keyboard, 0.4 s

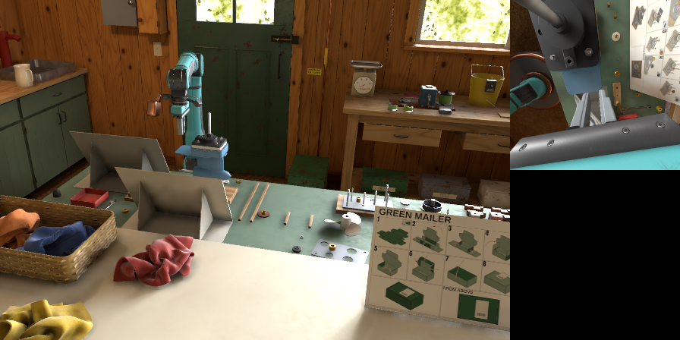R -303 655 1835, 0 100 0, -14 0 -99, 17. Base. Camera 967, 1 41 91, 100 -2 0

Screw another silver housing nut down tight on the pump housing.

B 0 -36 0.0
